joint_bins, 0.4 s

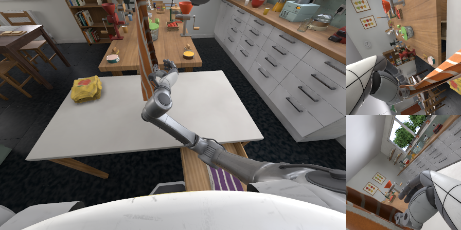R joints 30 0 -44 108 -57 -80 144, 640 5 1127, 91 42 1, 42 -91 0, 31, tips 15 27 134, 25 75 136, 6 75 135, -11 75 131. L joints 147 21 -126 91 92 -85 41, 663 52 1350, 11 92 -37, -98 16 9, 0, tips 18 -48 133, 26 -59 135, 6 -55 134, -11 -52 132. Torso joints 723. Base. Camera 129 -7 1414, 60 -5 -80, -9 -100 0

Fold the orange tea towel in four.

134 126 133 117 132 135 132 77 128 128 128 128 128 128 128 128 128 128 128 128 128 128 128 128 128 128 128 0 128 128 128 128 128 128 128 128 128 128 128 128 128 128 128 128
